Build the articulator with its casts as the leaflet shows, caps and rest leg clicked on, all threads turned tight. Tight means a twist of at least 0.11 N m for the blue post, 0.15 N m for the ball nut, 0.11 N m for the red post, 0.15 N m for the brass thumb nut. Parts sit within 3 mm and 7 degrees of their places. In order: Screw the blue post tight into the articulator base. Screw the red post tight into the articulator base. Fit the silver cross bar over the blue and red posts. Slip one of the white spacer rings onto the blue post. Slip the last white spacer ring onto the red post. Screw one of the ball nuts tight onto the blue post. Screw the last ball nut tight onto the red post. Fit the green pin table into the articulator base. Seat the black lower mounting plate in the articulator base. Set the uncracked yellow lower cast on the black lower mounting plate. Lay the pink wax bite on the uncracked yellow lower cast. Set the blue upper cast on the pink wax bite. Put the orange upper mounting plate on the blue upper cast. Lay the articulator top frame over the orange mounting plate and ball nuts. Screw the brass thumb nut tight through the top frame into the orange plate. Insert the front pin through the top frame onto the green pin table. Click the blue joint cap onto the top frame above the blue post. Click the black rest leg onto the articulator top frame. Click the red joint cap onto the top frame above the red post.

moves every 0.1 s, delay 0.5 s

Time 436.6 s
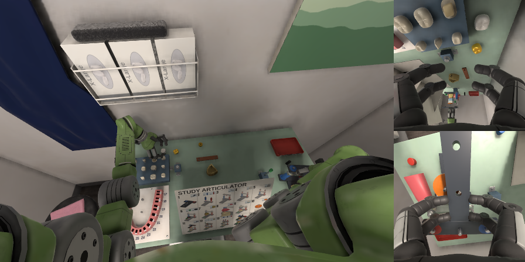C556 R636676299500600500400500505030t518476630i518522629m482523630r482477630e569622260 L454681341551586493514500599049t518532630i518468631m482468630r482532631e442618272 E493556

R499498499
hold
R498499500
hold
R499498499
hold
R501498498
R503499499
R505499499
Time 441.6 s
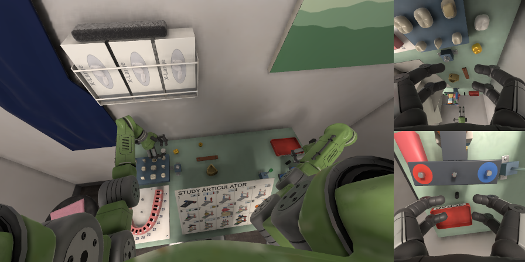C556 R642679332500600501400500505046t518469630i518531631m482530630r482469631e585615282 L454681341551586493514500599049t518532630i518468631m482468630r482532631e442617271 E493556

R443509526502500500500
R441508522503499500500e472512502
R440509518e472513500
R439509515e472511500
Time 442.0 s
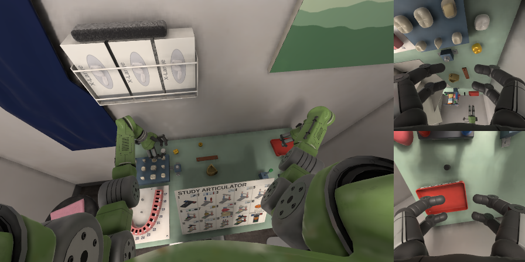C556 R633681356500600502400500504046t518469631i518531631m482531630r482469631e584610295 L454681341551586493514500599049t518532630i518468631m482468630r482532631e442617271 E493556

R438509512501499501500
R438509510
R437509507502500500500
R437509505502500500500
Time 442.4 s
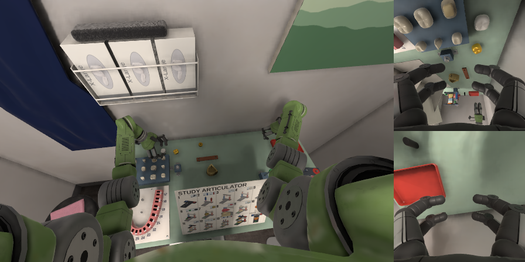C556 R610685368501600505400500503046t518469631i518531631m482531630r482469631e573614296 L455681341551586493514500599049t518532630i518468631m482468630r482532631e442617271 E493556

R437510503
R438510502501499501500
R438512499501499501500
R438512498501499501500
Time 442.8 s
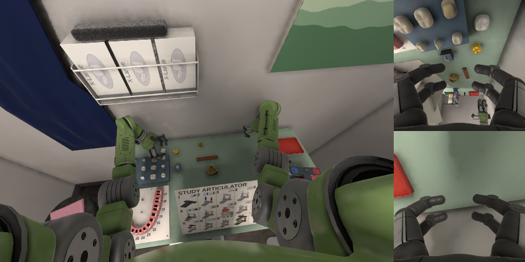C556 R584689373500600506400500502046t518469631i518531631m482531630r482469631e561618295 L455681341551586493514500599049t518532630i518468631m482468630r482532631e442617271 E493556

R438512497501499501500
R438513497502499501500
R439514496
R441514495
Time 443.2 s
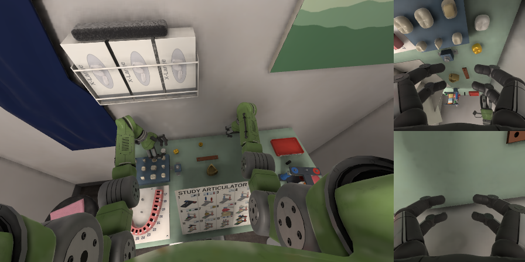C556 R558694375501600508400501502046t518469631i518531631m482531630r482469631e551620294 L455681341551586493514500599049t518532630i518468631m482468630r482532631e442617271 E493556

R448513495501499500500
R458512496
R471509497501500501500
R483506498
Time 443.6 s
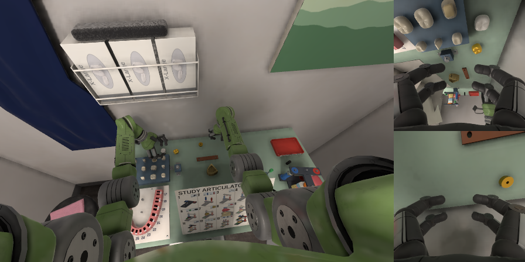C556 R532700374500600509400500500046t518469631i518531631m482531630r482469631e541621294 L455681341551586493514500599049t518532630i518468631m482468630r482532631e442617271 E493556

R493503498
hold
hold
hold
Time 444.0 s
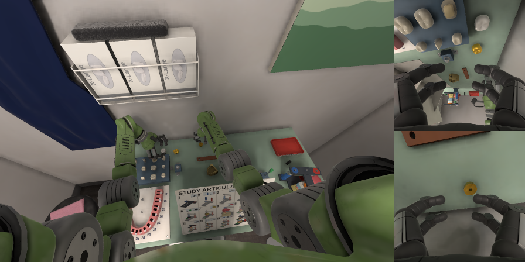C556 R512706373501599510400501500046t518469631i518531631m482531630r482469631e533619297 L455681341551586493514500599049t518532630i518468631m482468630r482532631e443617271 E493556

hold
hold
hold
hold
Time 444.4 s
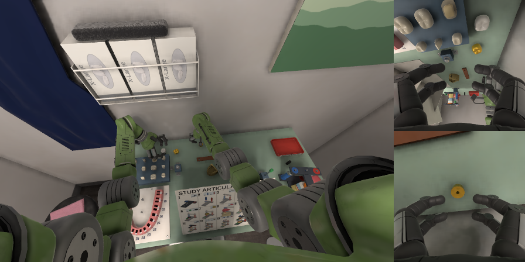C556 R508707373500599511400500500046t518469631i518531631m482531630r482469631e532619297 L455681341551586493514500599049t518532630i518468631m482468630r482532631e442617271 E493556

hold
R502499499
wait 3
R501503499i500499500
R502508499t500503499i500493498m500494498r500506498
R502513499t500501500i500498500m500498500r500502500
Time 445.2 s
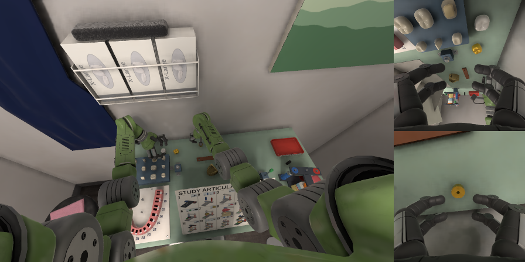C556 R509707373500599511400500500046t518469631i518531631m482531630r482469631e533619297 L455681341551586493514500599049t518532630i518468631m482468630r482532631e442617271 E493556

R502515499t500503499i500495499m500495499r500506499
R501513499t500509497i500488496m500487496r500513496
R501509499t500502500i500501501m500501501r500500501
Rm500504502
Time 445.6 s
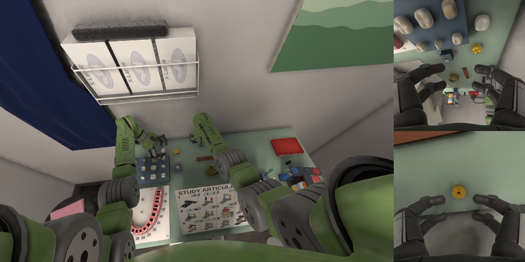C556 R509708373500599511400500500044t518469631i518529630m482530630r482470630e533619298 L455681341551586493514500599049t518532630i518468631m482468630r482532631e442617271 E493556

R500500499
hold
Ri500501500
Rt501504500i500497500m500497500r500503500
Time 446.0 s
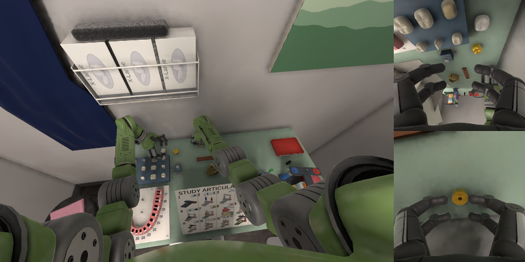C556 R509714373500599510400500500029t518476629i518521628m482521628r482479628e532619300 L455681341551586493514500599049t518532630i518468631m482468630r482532631e442617271 E493556

Rt501510500i500491500m500491500r500509500
Rt500512500i500488500m500488500r500512500
Rt500501499i500497498m500497498r500503498
Rt500500498i500495496m500496497r500504497
Rt500503496i500491494m500493495r500507495
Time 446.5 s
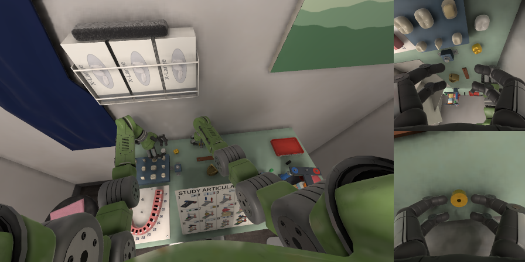C556 R509714373500599511400500500039t518473630i518528631m482527631r482473631e532619300 L455681341551586493514500599049t518532630i518468631m482468630r482532631e442617271 E493556

R501498499t500505497
R501493499t500508498i500490497m500492497r500509497 L500495496500499502500
R502487499500499500500t500509498i500489497m500494499 L500490491500498504500
R509477499500496500500 L499483484499496508500
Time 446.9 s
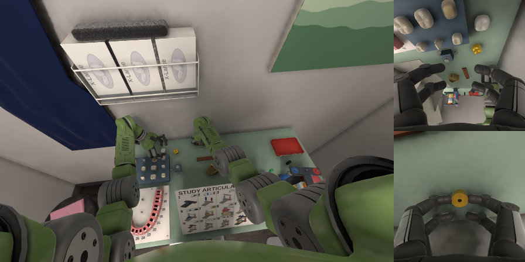C556 R509714373500599511400500500024t519480630i518521631m482519630r482481630e532619300 L455681341551586493514500599049t518532630i518468631m482468630r482532631e442617271 E493556

R521469499500492500500t500509497i500487495m500496500r500503500 L497475477499495512500
R537467501499485500500t500509496i500486494 L493465472499493516500
R550469502498478499500 L488458471498491518500
R557470502499475499500 L479455481499489520500
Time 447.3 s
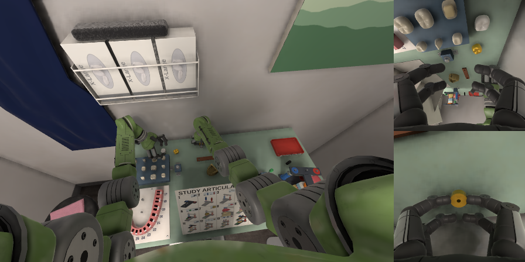C556 R509713373500599510400500500021t519481629i518518629m482511625r482490625e533620298 L455680340549587493513500599049t518532630i518468631m482468630r482532631e443617268 E493556

R558471501499474499500t500507496i500489495m500502501r500498501 L472457494499489520500e503486497
R557471500499474499500t500505497i500491496m500504502r500496502e522499498 L471465504499491517500e500489509
R556470499499474499500t500504498i500493498m500506503r500495503e522498500 L474474510500493514500e498492514
R555469495499475499500i500494498r500495502e521496500 L480484509500495510500e499495512
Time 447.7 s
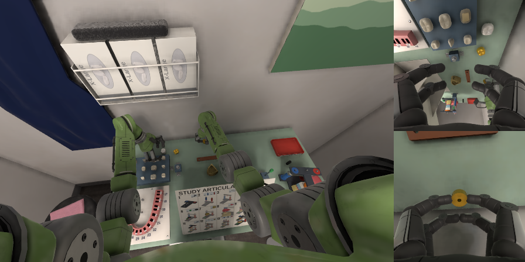C556 R520701374498600510401500484020t519482631i518519630m482507626r482493625e540620294 L452668331533594496504502600049t518532630i518468631m482468630r482532631e448614256 E493556

R555468491499475500500t500506497i500492496m500501500r500499500e521494500 L488489505500497506500e499498509
R555468487499474500500t500507496i500489494m500497498r500503498 L494495500500498503500
R554468484499474500500t500509496i500486493m500494497r500506497
R550469477500475500500t499509495r500506497 L500499498
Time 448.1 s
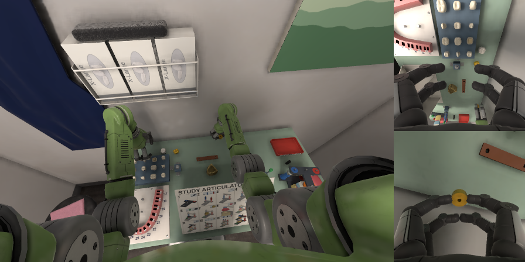C556 R544689374496600508414501448021t519482631i518519631m482509627r482491627e549620292 L440653330508600499489502599049t518532630i518468631m482468630r482532631e447609257 E493556

R545470469500475500500
R535473458500475500500r500501500
R524478450500475500500t500508496i500487494m500501500r500500501
R515492451499478501500t501507497i500488495r500499501
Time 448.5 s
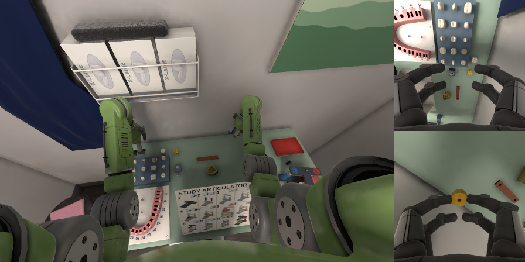C556 R567676370493600505439500421021t519482630i518519631m482510627r482490627e558618290 L435649331500600500484500599049t518532630i518468631m482468630r482532631e447609258 E493556

R510504458499482501500t501506497i500490495m500502501r500498501
R505511473499488501500t501505497i500491496m500503501r500496501
R502512487499494500500t500504498i500493497m500504502r500495502
R500508496m500504502
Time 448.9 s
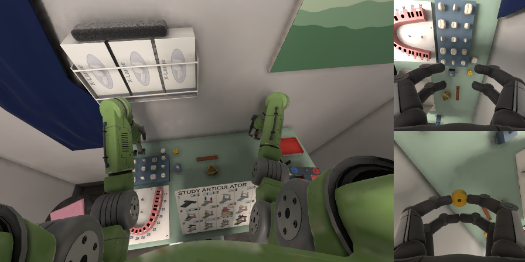C556 R584664356491600504471501404020t518482630i518519631m482507626r482493626e562617281 L435649332500600500484500599049t518532630i518468631m482468630r482532631e447608259 E493556

Rt500506497i500491496m500500501r500500501
Rt500509496i500487494m500495498r500505498
Rt500509495i500486493m500494497r500506497
Rt500511495i500484493m500493497r500507497
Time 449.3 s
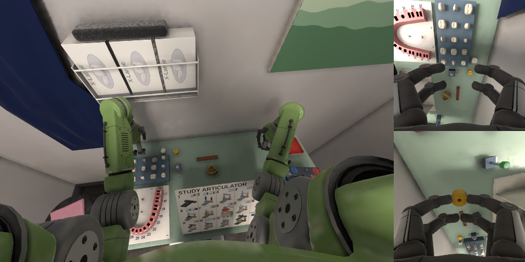C555 R588666342489599501494501400021t519482631i518519631m482510627r482491627e561621274 L435649332500600500484500599049t518532630i518468631m482468630r482532631e447609260 E493556

Rt500510496i500485494m500497499r500503499
Rt500508497i500487495m500500501r500500501 L499500499
R499500499t500507497i500489496m500503502r500497502
Rt500506497i500491496m500504502r500496502
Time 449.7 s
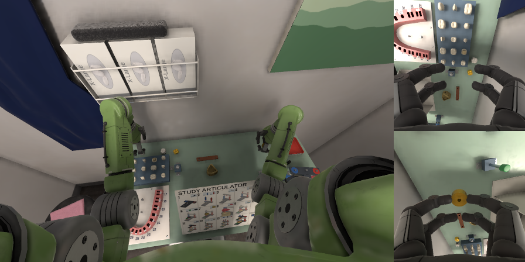C556 R588667341490599500495500400020t519482631i518519631m482509627r482491627e561621273 L435649332500600500484500599049t518532630i518468631m482468630r482532631e447609259 E493556

Rt499505498i500492497m500504502r500496502
Rt499504498i500493497m500504502r500496502
Rm500503501
Rt500504498i500494498m500503501r500497501 B497500498
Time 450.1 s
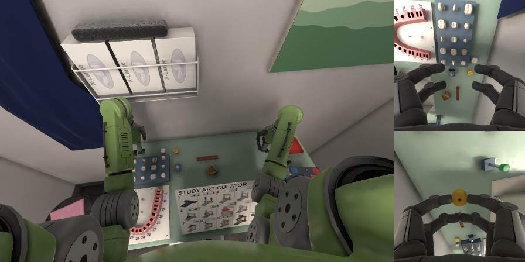C556 R588667341490599500495500400020t519483631i518519632m482508627r482493627e561621273 L435649332500600500484500599049t518532630i518468631m482468630r482532631e447609259 E493556

R499499499 B488498491
Ri500493497m500501500r500499500 B474497482
Rt500507496i500490495m500497498r500503498 B459496473
Rt500509496i500487494m500493497r500507497 B448495465
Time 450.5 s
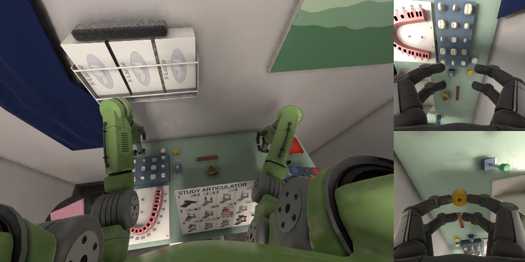C556 R588667341490599500495500400021t518482632i518519632m482512629r482488629e561621273 L435649332500600500484500599049t518532630i518468631m482468630r482532631e447609259 E493556

Rt500510495i500484492m500491496r500509496 B440494460
Rt500510494i500483491 B437494457
Rt500509495i500486493m500498499r500502499 B437495458
Rt501507497i500488495m500502501r500498501 B442495460
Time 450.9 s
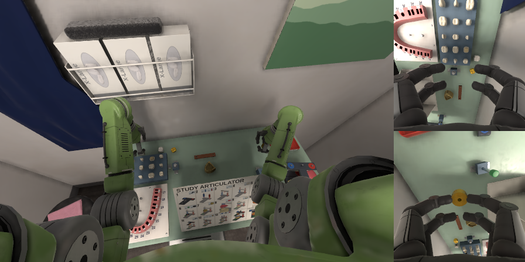C556 R588668339490600500495499400021t518482632i518519632m482513629r482487629e562621268 L435650330501600499484501599049t518532630i518468631m482468630r482532631e448608254 E493556

Rt501506498i500490496m500504502r500496502 B449495465
Rt500505497i500492496m500504502r500496502 L496502503500500500500 B459496471
Ri500493497m500504502r500496502 B471498480
Rt500504498m500504502r500496502 B486499490
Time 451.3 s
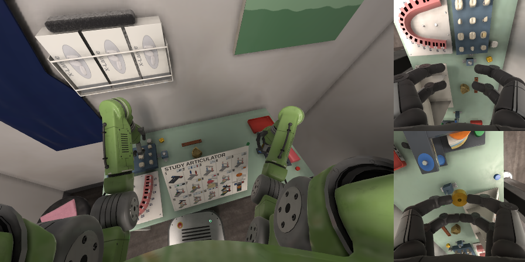C555 R587667341489599501495500400020t518483631i518519631m482507626r482494626e559621274 L434648332500600500484500599049t518532630i518468631m482468630r482532631e446609260 E493556

Ri500494497
Ri500494498
Rt500504498
Rt500505497i500492496m500499499r500501499 L500500500
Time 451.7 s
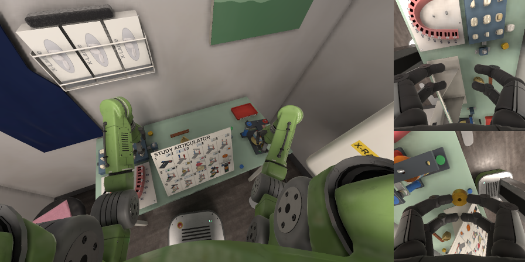C555 R587667342490599501495500400021t518482632i518519632m482511628r482489628e560621275 L434649333500600500484500599049t518532630i518468631m482468630r482532631e446609261 E493556

Rt500506497i500489495m500497498r500503498
Rt500508496i500487494m500495497r500505497
Rt500510495i500484492m500492496r500508496
Rm500494497r500506497
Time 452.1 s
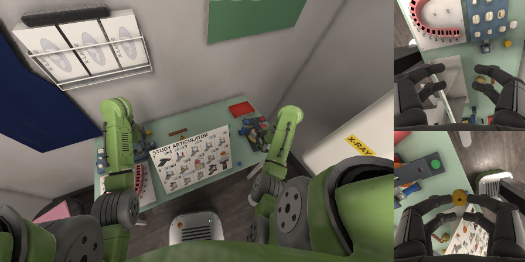C556 R588668341490599500495500400022t519482632i518520632m482513630r482487630e561621272 L435649332500600500484500599049t518532630i518468631m482468630r482532631e447609258 E493556

Rt500509495i500486493m500498499r500502499
Rt500507496i500489495m500502501r500498501
R500499501t500506497i500491496m500504502r500496502
R501497505t500505498i500492497m500505503r500496503
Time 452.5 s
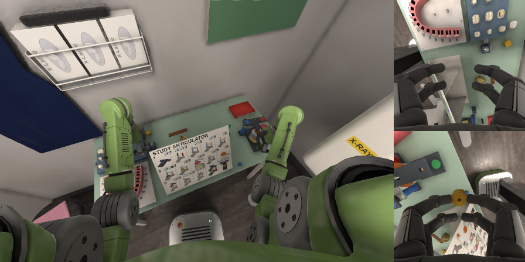C555 R588667341490599501495500400020t519482632i518519631m482509627r482492627e561621273 L435649332500600500484500599049t518532630i518468631m482468630r482532631e447609259 E493556

R503496513t500505498i500493497r500496502
R506497526t500504498i500494498m500503502r500497502
R509501540m500502501r500497501
R511507552i500494498
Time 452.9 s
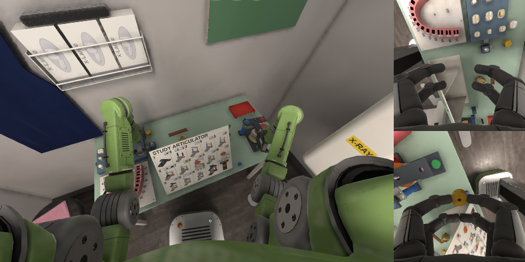C556 R588668341490599500495500400021t519482632i518519631m482509627r482492627e561621272 L435649332500600500484500599049t518532630i518468631m482468630r482532631e447609259 E493556

R512512557
R511514551t500505497i500492496m500499499r500501499
R509514539501501499500t500507497i500489495m500496498r500504498
R505511524t500509496i500487493m500494497r500506497
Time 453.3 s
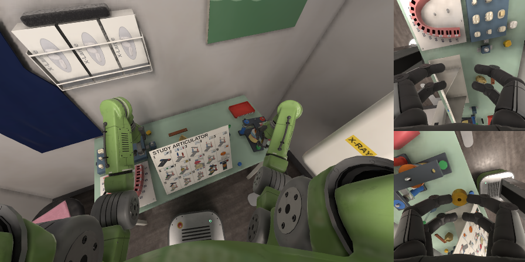C555 R590667352489599500495500400021t519482632i518519632m482513630r482488629e565618284 L435649332500600500484500599049t518532630i518468631m482468630r482532631e447609260 E493556

R502507512t500510495i500485492m500493496r500507496
Rt499509495i500486493m500496498r500504498
Rt499507496i500488494m500501500r500500501
Rt500506497i500490496m500503502r500497502
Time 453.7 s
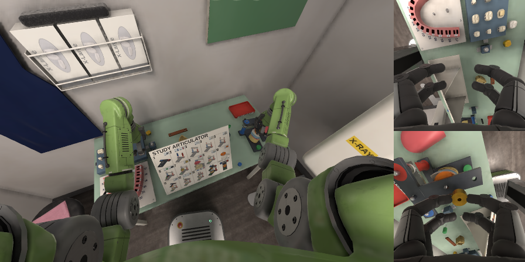C556 R594673372489599499494498400021t519482631i518519632m482512629r482488629e571611301 L435649331500600500484500599049t518532630i518468631m482468630r482532631e447609258 E493556

R500499499501500500500t500505497i500492496m500505502r500496502
Rt500505498i500493497m500504502r500496502
Rt500504498m500504502r500496502
R499499499i500494497
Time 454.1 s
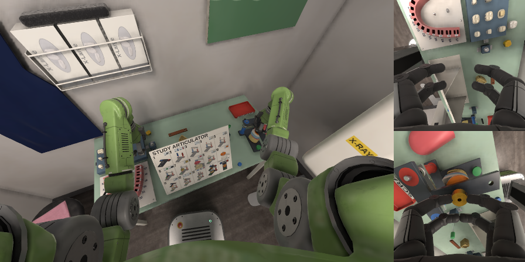C556 R595675376490599500494499400020t518483631i518519631m482507626r482493627e572610305 L435649332500600500484500599049t518532630i518468631m482468630r482532631e447609259 E493556

Ri500494498
Rt500505498i500493497
Rt500507497i500489495m500497498r500503498
Rt500509495i500486493m500493496r500507496
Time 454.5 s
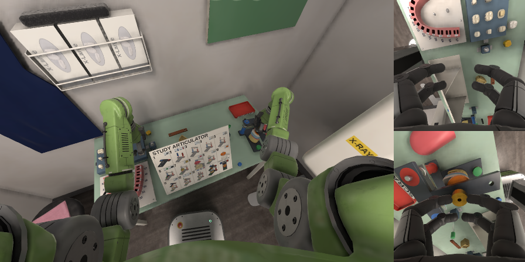C556 R595676376490599501494500400021t518482632i518519632m482512629r482488629e572610304 L435649332500600500484500599049t518532630i518468631m482468630r482532631e447609258 E493556

R500501499t500509495i500485493r500507496
R501503499i500486493m500496498r500504498
R501504499t500508496i500488494m500500501r500500501
R500503499t500506497i500490496m500503502r500497502
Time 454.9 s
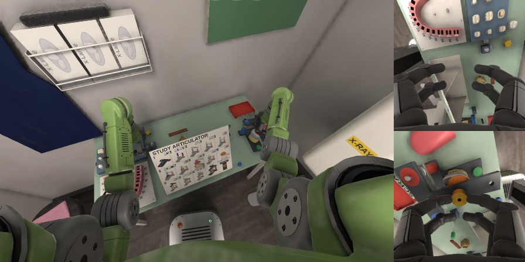C556 R595676376490599501494500400021t518482632i518519632m482513629r482487629e572610304 L435649332500600500484500599049t518532630i518468631m482468630r482532631e447609259 E493556

R499505498t500505498i500492497m500504502r500496502
R499507498t500504498i500493498m500504502r500496502
R500499499m500504502r500496502
Rt500504499i500494499
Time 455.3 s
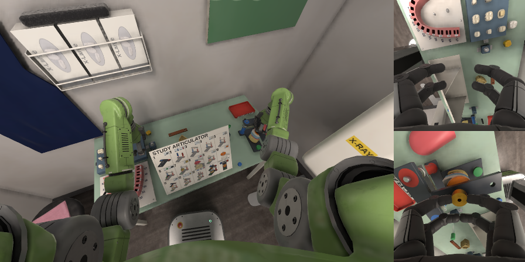C556 R596677377490599501494500400020t518483631i518519631m482508626r482493626e573610305 L435649332500600500484500599049t518532630i518468631m482468630r482532631e447609259 E493556

hold
R499499498
hold
hold
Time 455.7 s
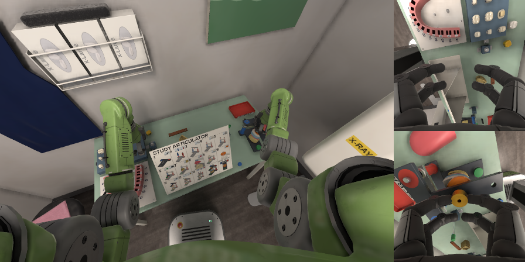C556 R596677377490600501494500400021t518482631i518519631m482512629r482489629e573610305 L435649332500600500484500599049t518532630i518468631m482468630r482532631e448609259 E493556

Rt500506497i500491496m500498499r500502499
Rt500508496i499487494m500495497r500505497
R500497498t500509495i499486493m500493496r500507496
R499494498i499485493m500494497
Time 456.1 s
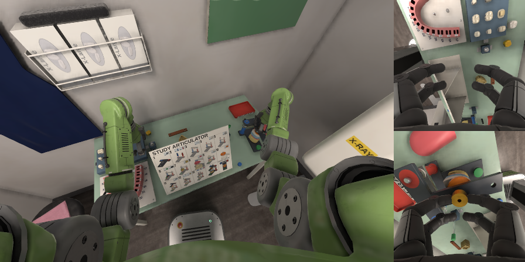C556 R596677377490599501494500400021t518482632i518519632m482513630r482487630e573610305 L435649332500600500484500599049t518532630i518468631m482468630r482532631e447609259 E493556

Ri499486494m500497499
R499497499t500508497i499488495m500500501r500500501
Rt500507497i499490496m500503502r500498502
Rt500505497i499491496m500504502r500496502
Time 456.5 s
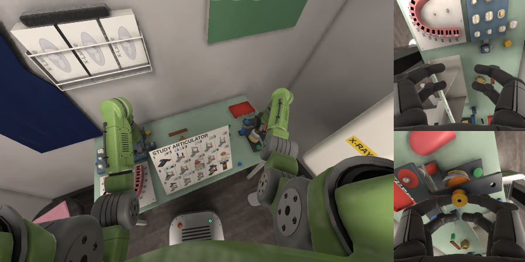C556 R596677376490599500494500400020t518482631i518519631m482509627r482491627e573611304 L435649332500600500484500599049t518532630i518468631m482468630r482532631e447609259 E493556

Rt500505498i499492497m500504502r500496502
Rt500504498i499493497m500504501r500496501
Ri499494497m500503501r500497501
Ri499494498
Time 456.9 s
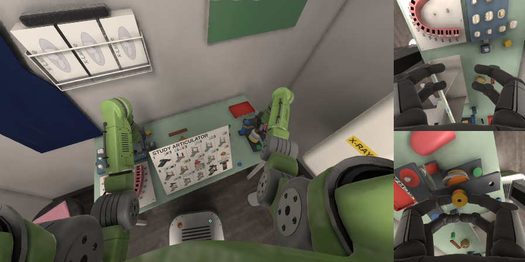C556 R596676376490599501494500400021t518482632i518519632m482508627r482492627e573610305 L435649332500600500484500599049t518532630i518468631m482468630r482532631e447609259 E493556

Ri499494498r500498501
Rt500506497i499491496m500498499r500502499
Rt500508496i499487494m500495498r500505498
R500500497502500503500t500510495i499484492m500492496r500508496
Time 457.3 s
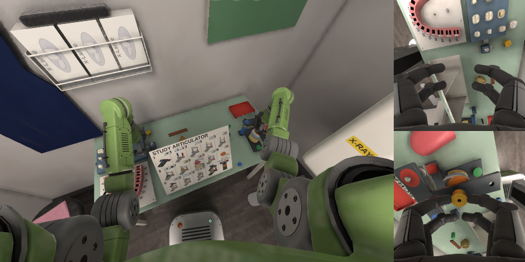C556 R596676376489599501494500400021t518482632i518519632m482512629r482488629e572610304 L435649332500600500484500599049t518532630i518468631m482468630r482532631e447609258 E493556

R501502496504500506500i499484492
R501504497t500509496i499487493m500498499r500502499
R500504498501500502500t501507497i499489495m500502501r500498501
R499504498t501506497i499491496m500504502r500496502
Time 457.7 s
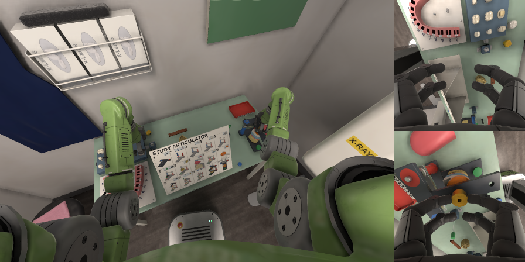C556 R596676376490599501494500400021t518482631i518519632m482511628r482489629e573610304 L435649332500600500484500599049t518532630i518468631m482468630r482532631e447609259 E493556

R499504499t500505497i499492496m500504502r500496502
Rt500505498i499493497m500504502r500496502
Rt500504499i499493498m500503502
R499499499i499493498r500498501
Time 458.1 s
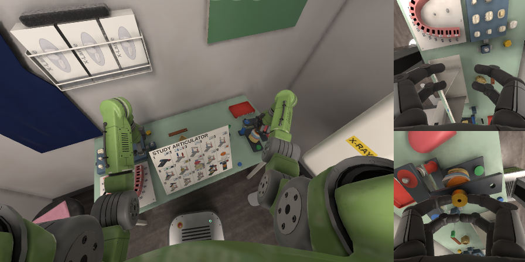C556 R596677376484599504494503400020t518482632i518519632m482507627r482493627e574611303 L435649332500600500484500599049t518532630i518468631m482468630r482532631e447609259 E493556

Rt500504498i499493497
Ri499493497
Ri499493497
R499499498
